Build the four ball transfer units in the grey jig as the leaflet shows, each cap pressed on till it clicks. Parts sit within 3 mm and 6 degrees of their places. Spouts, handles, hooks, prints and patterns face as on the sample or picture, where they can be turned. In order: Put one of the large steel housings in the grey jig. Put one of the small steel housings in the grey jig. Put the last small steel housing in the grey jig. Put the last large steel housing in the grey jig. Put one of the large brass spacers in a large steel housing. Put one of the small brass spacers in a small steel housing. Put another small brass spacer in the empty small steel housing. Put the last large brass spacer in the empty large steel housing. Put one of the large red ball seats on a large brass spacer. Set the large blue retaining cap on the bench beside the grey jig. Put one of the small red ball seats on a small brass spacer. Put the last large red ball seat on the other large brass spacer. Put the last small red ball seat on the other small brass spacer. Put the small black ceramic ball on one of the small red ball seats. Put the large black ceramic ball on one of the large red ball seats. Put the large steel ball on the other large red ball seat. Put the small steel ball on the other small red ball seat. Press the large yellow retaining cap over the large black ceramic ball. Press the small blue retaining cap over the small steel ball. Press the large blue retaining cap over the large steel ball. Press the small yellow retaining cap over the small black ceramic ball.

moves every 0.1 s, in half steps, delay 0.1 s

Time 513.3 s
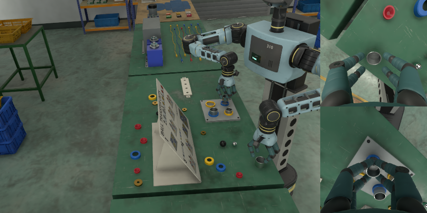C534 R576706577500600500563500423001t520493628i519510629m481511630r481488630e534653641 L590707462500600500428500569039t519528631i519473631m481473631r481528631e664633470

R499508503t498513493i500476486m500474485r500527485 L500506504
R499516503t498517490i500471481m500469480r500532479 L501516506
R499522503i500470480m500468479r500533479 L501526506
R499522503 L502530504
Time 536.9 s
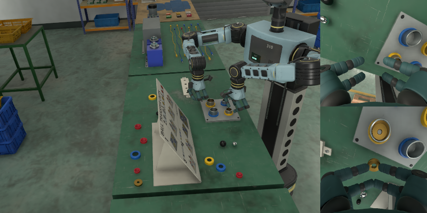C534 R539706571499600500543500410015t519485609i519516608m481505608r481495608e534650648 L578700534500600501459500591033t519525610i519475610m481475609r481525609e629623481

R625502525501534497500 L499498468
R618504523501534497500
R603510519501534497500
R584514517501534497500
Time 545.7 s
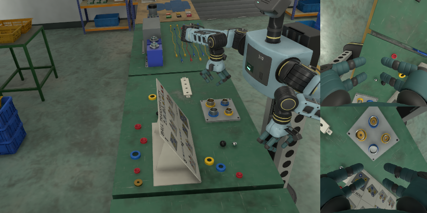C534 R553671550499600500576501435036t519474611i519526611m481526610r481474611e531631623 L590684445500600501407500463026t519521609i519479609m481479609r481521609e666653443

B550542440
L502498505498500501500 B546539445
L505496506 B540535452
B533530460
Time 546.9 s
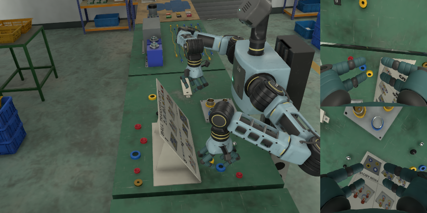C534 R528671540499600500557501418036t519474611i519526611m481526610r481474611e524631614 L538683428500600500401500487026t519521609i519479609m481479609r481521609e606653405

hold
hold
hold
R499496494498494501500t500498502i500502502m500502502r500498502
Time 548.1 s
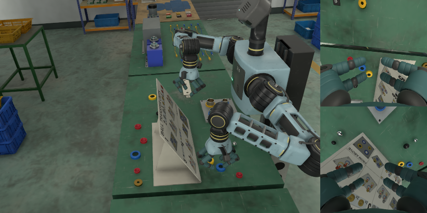C534 R520664521495600493579500439040t519472613i519528613m481528612r481472612e520629600 L537684428500600500401500487026t519521609i519479609m481479609r481521609e606653404

R451452415488460508500
R444448420488462508500
R438444427487462506500e506476436
R430444433487462506500e510476439
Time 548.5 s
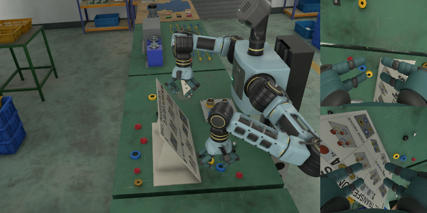C534 R511656506494599486591500459040t519472613i519528613m481528612r481472612e519626588 L537684428500600500401500487026t519521609i519479609m481479609r481521609e606653404

R425448440485460507500e510478440
R419462442485460507500
R418476445486460504500
R428492453486462504500
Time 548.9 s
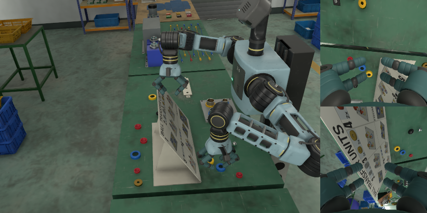C534 R498649496496598478598499480040t519472613i519528613m481528612r481472612e521623577 L537684428500600500401500487026t519521609i519479609m481479609r481521609e606653404

R441502463486464504500
R461506476488470503500
R474506486490476502500
hold
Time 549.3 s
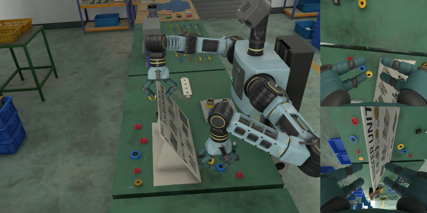C534 R489649489501596472600499500040t519472613i519528613m481528612r481472612e523623568 L537684428500600500401500487026t519521609i519479609m481479609r481521609e606653404

R495500498
hold
hold
R501500502
hold
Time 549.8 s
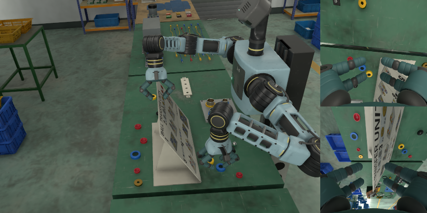C534 R487649488502595470600500505040t519472613i519528613m481528612r481472612e523624566 L537684428500600500401500487026t519521609i519479609m481479609r481521609e606653404

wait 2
R505512515
R507526525501502502500
R507544525
R507556516
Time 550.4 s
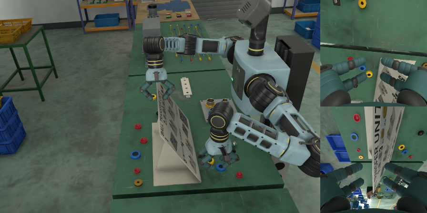C534 R487651489501595470600500504040t519472613i519528613m481528612r481472612e522625569 L537684428500600500401500487026t519521609i519479609m481479609r481521609e606653404

R510560507
R512556503t500502497i500497497m500497497r500503497
R514546502e494520516
R517534503t500503498
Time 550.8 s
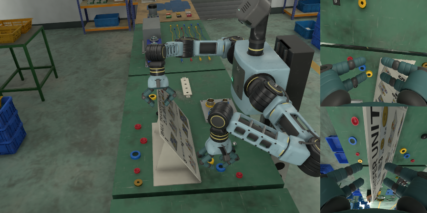C534 R488660491500596471600501504039t519473612i519528612m481528612r481472612e520631573 L537684428500600500401500487026t519521609i519479609m481479609r481521609e606653404

R513520505t500504499i500497499m500496499r500503499
Rt500504499i500496499m500496499r500504499
R503502503t500504499m500496499r500504499
Rt500505500i500495500m500495500r500506500
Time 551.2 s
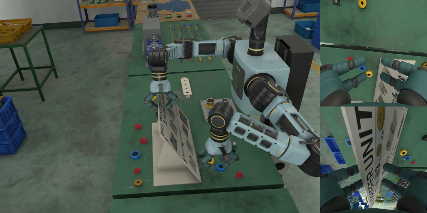C534 R490665491500596471600501504031t519477609i519524610m481523609r481476610e519633576 L537684428500600500401500487026t519521609i519479609m481479609r481521609e606653404

Rt500505500i500495500m500495500r500505500
Rt500505500i500495500m500495500r500505500
Rt500505500i500495500m500495500r500505500
Rt500505500i500495500m500495500r500505500
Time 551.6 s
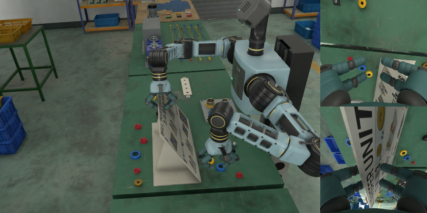C534 R490665491501596471600500504020t519483609i519519609m481518609r481482609e519633576 L537684428500600500401500487026t519521609i519479609m481479609r481521609e606653404

Rt500505500i500495500m500495500r500505500
Rt500505500i500495500m500495500r500505500
Rt500505500i500495500m500495500r500505500
Rt500505500i500499500m500495500r500500499
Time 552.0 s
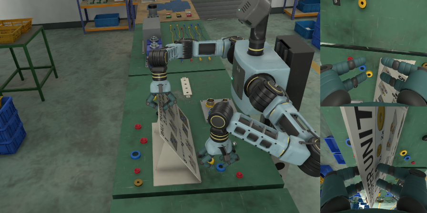C534 R490665491501596471600500504008t519489609i519513609m481512609r481487609e519633576 L537684428500600500401500487026t519521609i519479609m481479609r481521609e606653404

Rt500505500i500500499m500495500r500499499
Rt500501500m500495500
Rt500502498i500494497m500497498r500506497
R503498503t500507493i500486490m500490491r500514490
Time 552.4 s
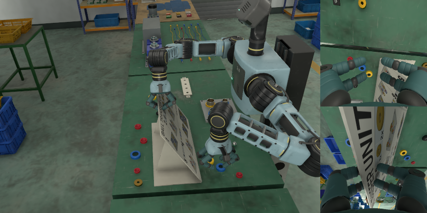C534 R490665491501596471600500504004t519493610i519513609m481507609r481486609e519633575 L537684428500600500401500487026t519521609i519479609m481479609r481521609e606653404

R508494503t500512488i500480483m500484483r500520482
R517486503t500513487i500479481m500483482r500521480
R535478504
R553472505m500484484r500520481
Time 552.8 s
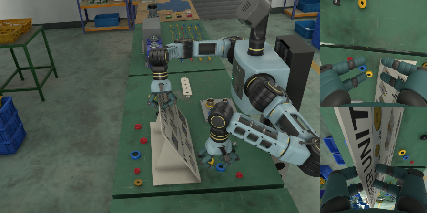C534 R492664491502596471600499503000t519494608i519510608m481506607r481489608e519633576 L537684428500600500401500487026t519521609i519479609m481479609r481521609e606653404

R572468505i500481483r500519482
R586468505t500512489m500483484r500518483
R592472505
R592474505
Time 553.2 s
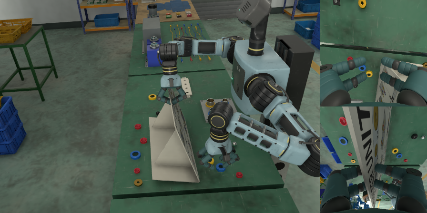C534 R503659492501595470600500504000t519494607i519508608m481506607r481492607e519631578 L537684428500600500401500487026t519521609i519479609m481479609r481521609e606653404

R577468505i500484484r500515486e502480505
R561460508e504472500
R537446518
R520438535
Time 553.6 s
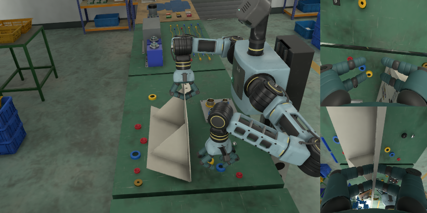C534 R515654492500596470600501503000t519495606i519508607m481505607r481493606e519629580 L537684428500600500401500487026t519521609i519479609m481479609r481521609e606653404

R507438565
R501448594
R499462619
R498474632t500510491i500484483r500514488e507510607
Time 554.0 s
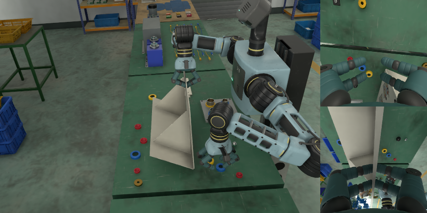C534 R516645503500595470600501504000t519495606i519508607m481505607r481493606e520626586 L537684428500600500401500487026t519521609i519479609m481479609r481521609e606653404

R499484639e513516612
R499492639e526508620
R500496641e538504623
R500496641e545508620
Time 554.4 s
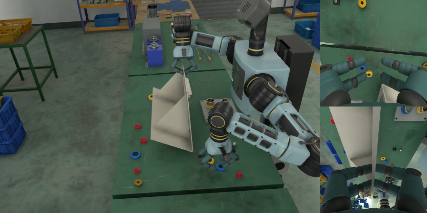C534 R516642525500595470600501504000t519495606i519508607m481505607r481493606e521628605 L537684428500600500401500487026t519521609i519479609m481479609r481521609e606654404

R498496641e553514612
R497498640e558520603
R497500640e571514604
R499500639e579510598
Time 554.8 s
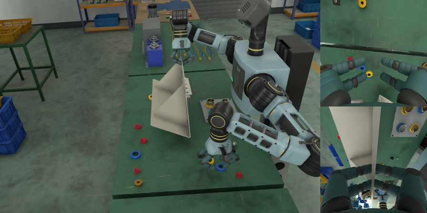C534 R515642548500595470600501504000t519495606i519508607m481505607r481493606e530630625 L537684428500600500401500487026t519521609i519479609m481479609r481521609e606654404

R500498641e584510589
R500498641e586514579
R500498641e585514567
R499500639t500510493m500483483r500514489
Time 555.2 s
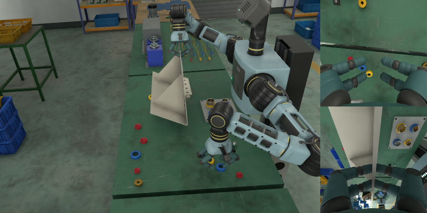C534 R514642570500595470600501504000t519495606i519508607m481505607r481493606e544632640 L537684428500600500401500487026t519521609i519479609m481479609r481521609e606653404

R499498634
R499500628
R500500612
R500502592
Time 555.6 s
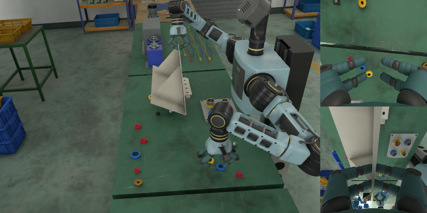C534 R514642592500595470600501504000t519495607i519508607m481505607r481493607e558635649 L537684428500600500401500487026t519521609i519479609m481479609r481521609e606653404

R501506561t500510492i500483482m500483482
R500510535
R502510514
hold
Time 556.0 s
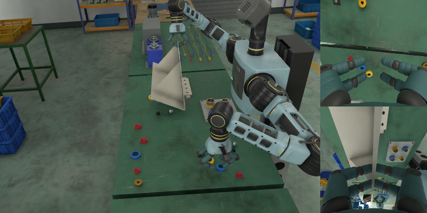C534 R514644602501595470600500504000t519495607i519508607m481505607r481493607e565636652 L537684428500600500401500487026t519521609i519479609m481479609r481521609e606653404

hold
R503498501
hold
hold
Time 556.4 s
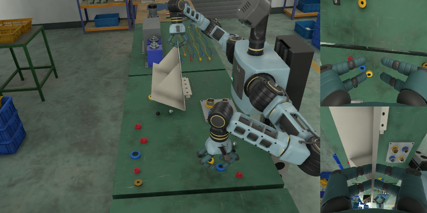C534 R514644602501596470600500504000t519495607i519508607m481505607r481493607e565636653 L537684428500600500401500487026t519521609i519479609m481479609r481521609e606653404

L492504501
L480508505
L459514507e465466485
L442520513
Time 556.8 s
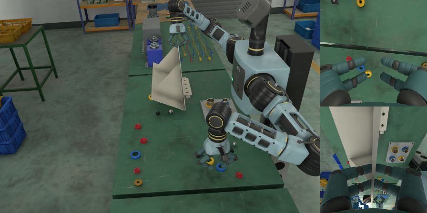C534 R514644603501596470600500504000t519495607i519508607m481505607r481493607e565636653 L535685429500600500401500487026t519521609i519479609m481479609r481521609e605652404

L420528517500498500500
L404534521
L392538523
L388538524
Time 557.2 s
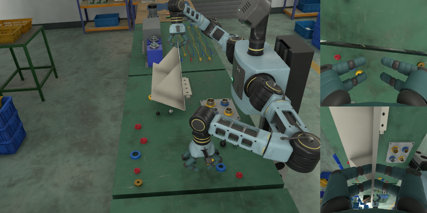C534 R514644602501596470600501504000t519495607i519508607m481505607r481493607e565636653 L522689431501600500401501486026t519521609i519479609m481479609r481521609e593645401

L388538524
L388538524500498504500
L388538524e388466529
L388538524e389470537
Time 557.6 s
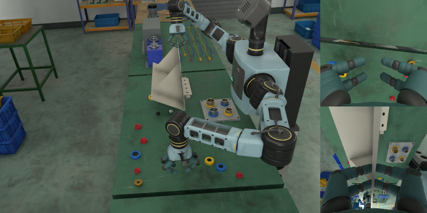C534 R514644603501596471600501504000t519495607i519508607m481505607r481493607e565636653 L503696435501600500401501486026t519521609i519479609m481479609r481521609e574638402

Ri500483481m500483481r500514490e500496500 L387538522e389476546
L387540522499498503500e392488553
L387542522e396498560
L392546523e400514565
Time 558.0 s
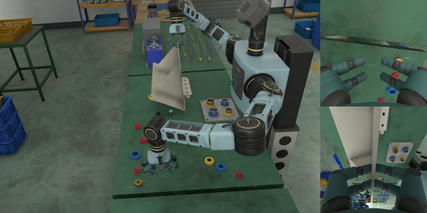C534 R514644603501596471600501504000t519495607i519508607m481505607r481493607e565636653 L484703439501600500401501485026t519521609i519479609m481479609r481521609e556634409

L398548522e407518571
L409552521e421528568
L430550516500498504500e437530559
L450546511e455528547
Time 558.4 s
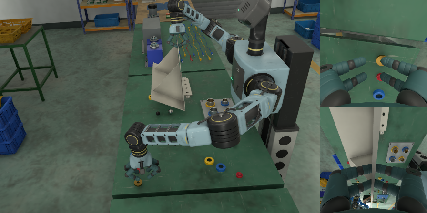C534 R514644603501596470600500504000t519495607i519508607m481505607r481493607e566636653 L467711443501600500401501485026t519521609i519479609m481479609r481521609e540637420

L474536505
L489526500
L497514499
L501508497
